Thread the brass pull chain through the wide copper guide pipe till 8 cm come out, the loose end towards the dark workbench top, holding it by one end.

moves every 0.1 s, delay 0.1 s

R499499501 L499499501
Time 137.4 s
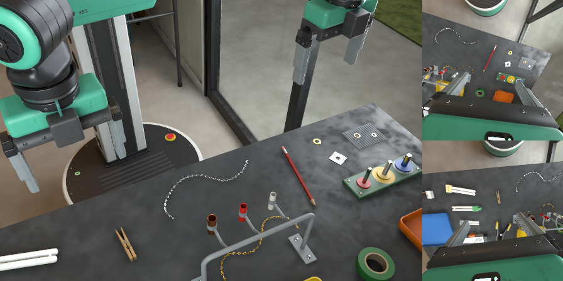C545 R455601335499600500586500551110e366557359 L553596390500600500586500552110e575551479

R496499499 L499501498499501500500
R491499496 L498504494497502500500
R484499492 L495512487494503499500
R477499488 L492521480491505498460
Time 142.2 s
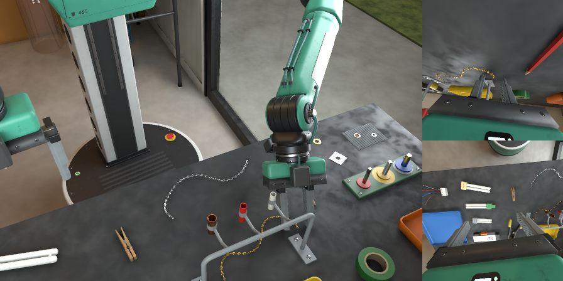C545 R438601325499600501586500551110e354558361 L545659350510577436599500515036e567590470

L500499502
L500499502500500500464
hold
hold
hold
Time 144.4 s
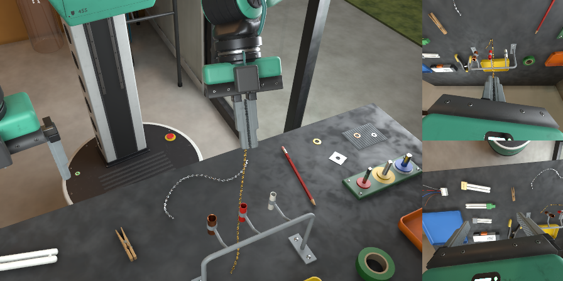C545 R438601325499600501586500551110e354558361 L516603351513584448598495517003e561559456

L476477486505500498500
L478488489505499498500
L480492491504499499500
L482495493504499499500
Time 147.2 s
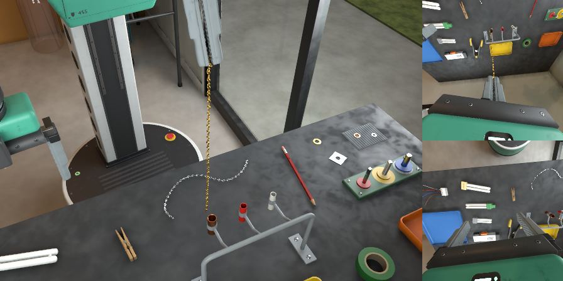C545 R438601325499600501586500551110e354558361 L503555333518591462598488517003e526532437

hold
L501499501
hold
hold
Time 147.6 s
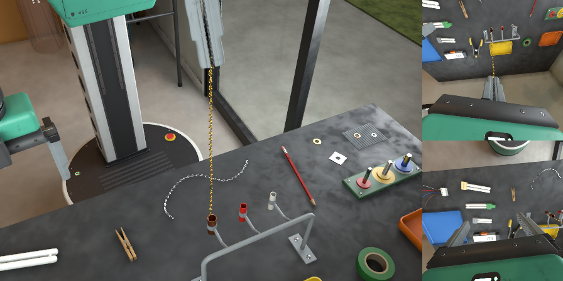C545 R438601325499600501586500551110e354558361 L503555332518591462598488517003e526533437

hold
hold
hold
L501499503
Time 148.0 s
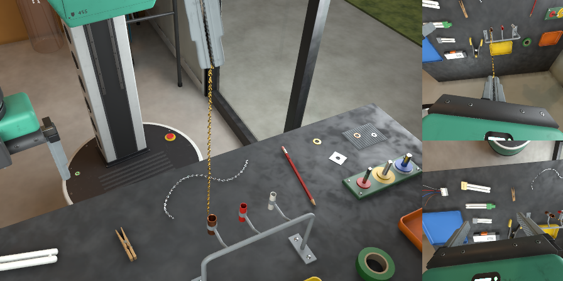C545 R438601325499600501586500551110e354558361 L503555332518591462598488517003e525533437

hold
hold
hold
hold
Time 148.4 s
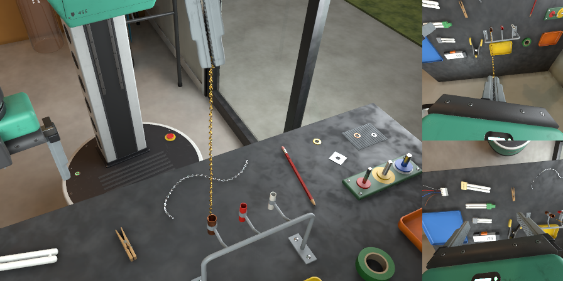C545 R438601325499600501586500551110e354558361 L503555332518591462598488517003e526533437

hold
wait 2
L501499502
L502499502
hold
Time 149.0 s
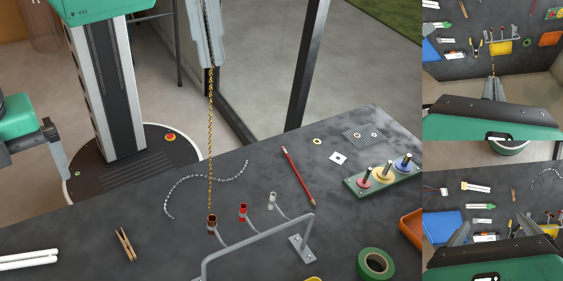C545 R438601325499600501586500551110e354558361 L503555332518591462598488517003e526533437

L502500501
L502500501
L502500501
hold
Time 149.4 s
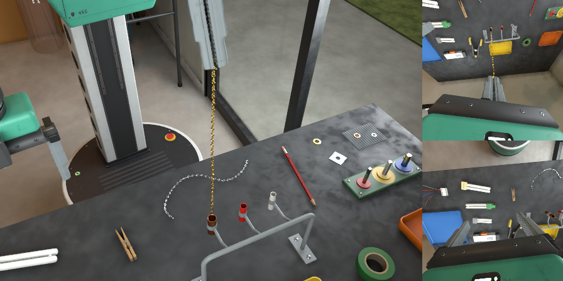C545 R438601325499600501586500551110e354558361 L504556332518591462598488517003e526533437

L502500502
hold
hold
hold
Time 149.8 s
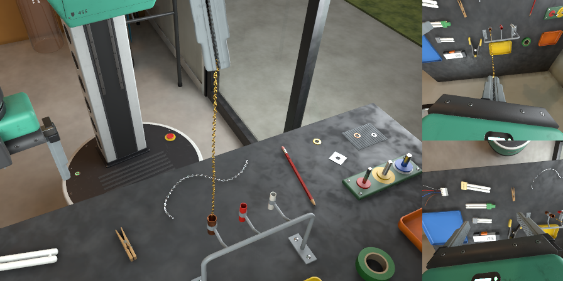C545 R438601325499600501586500551110e354558361 L505556332518591462598488517003e526533437

hold
hold
hold
hold
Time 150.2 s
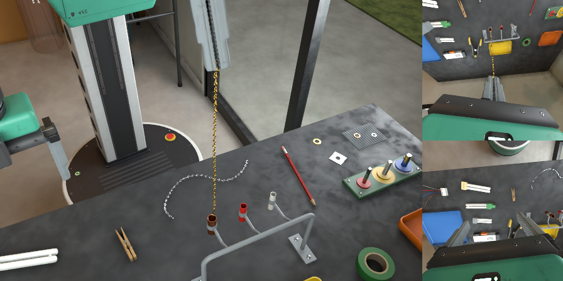C545 R438601325499600501586500551110e354558361 L505556332518591462598488517003e526533437

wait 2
L500499502
L500500502
L500501502
L500502502
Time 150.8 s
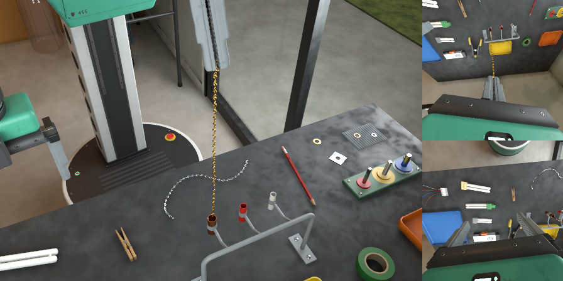C545 R438601325499600501586500551110e354558361 L505556332518591462598488517003e526533437

L500502502
L500502502
L500502502
L500503502
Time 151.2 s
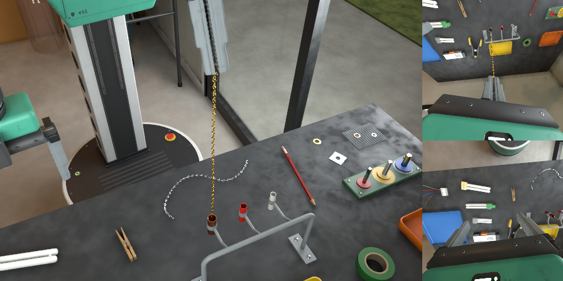C545 R438601325499600501586500551110e354558361 L504558332518591462598488517003e527534437

L500505502
L500508502
L500511502
L500514502
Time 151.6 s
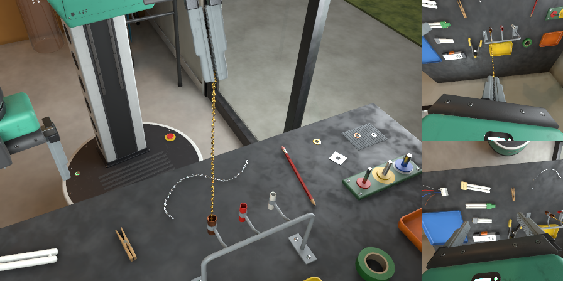C545 R438601325499600501586500551110e354558361 L504560332518591462598488517003e527535437

L500518502
L500523502e504511498
L500528502e505513498
L501531502e506517498
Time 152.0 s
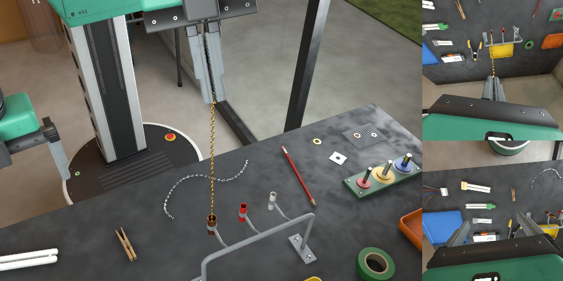C545 R438601325499600501586500551110e354558361 L504570332518591462598488517003e531540437

L501533502e505519497
L500532502e504519497
L500529502e503518497
L500523502e501513497
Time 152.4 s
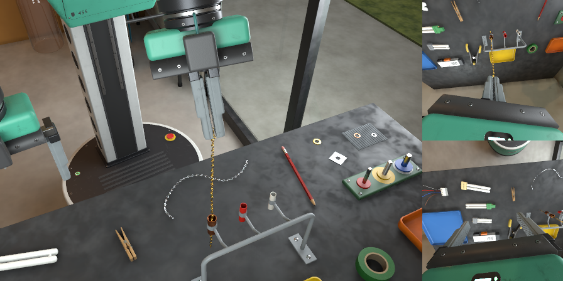C545 R438601325499600501586500551110e354558361 L504582332518591462598488517003e533546436

L500516502
L500511502
hold
L501501501
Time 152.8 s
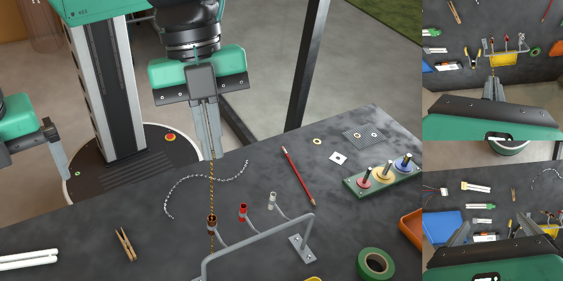C545 R438601325499600501586500551110e354558361 L504591332518591462598488517003e535550436

hold
L500499502
hold
hold
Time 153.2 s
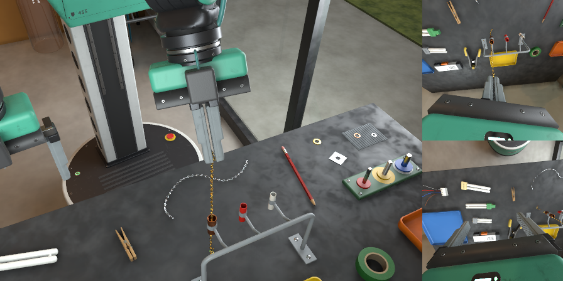C545 R438601325499600501586500551110e354558361 L504591332518591462598488517003e535550436

hold
hold
hold
hold
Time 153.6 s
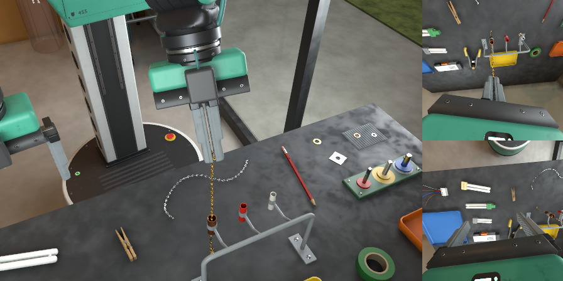C545 R438601325499600501586500551110e354558361 L504591332518591462598488517003e535550436

hold
hold
hold
L500499502
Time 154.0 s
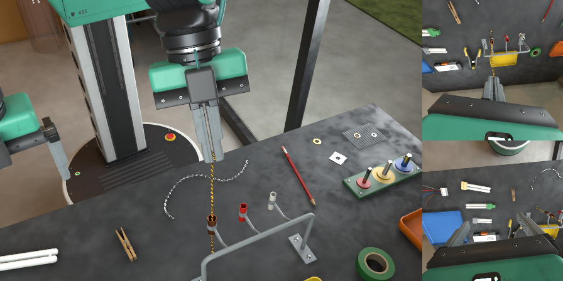C545 R438601325499600501586500551110e354558361 L504591332518591462598488517003e535550436

L498499506
L496499512
L492501521
L489504529
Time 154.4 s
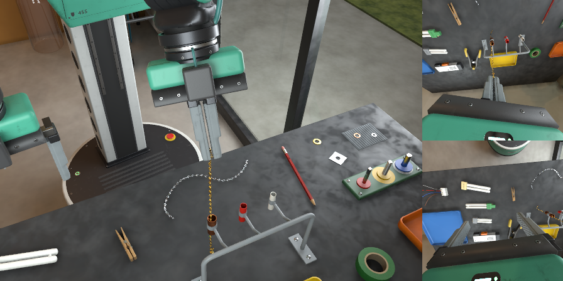C545 R438601325499600501586500551110e354558361 L503591334518591462598488517003e536550437

L486510536e516503509
L484515539e516503510
L484521538
L485527535
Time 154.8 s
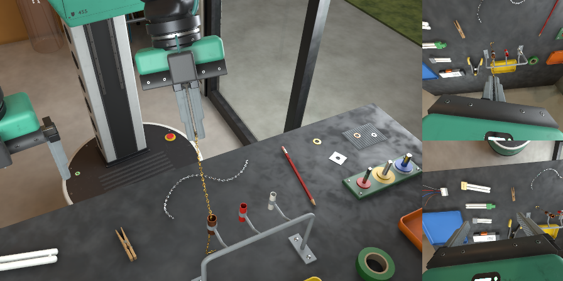C545 R438601325499600501586500551110e354558361 L497595347518590461598488517003e543551442

L487533530
L489537525
L492539520
L494542515e502520500
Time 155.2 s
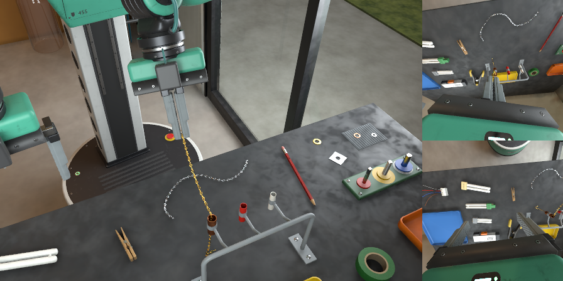C545 R438601325499600501586500551110e354558361 L491609359518590461598488517003e548557444

L498544507
L501544500
L503545496
L505544492e494526497
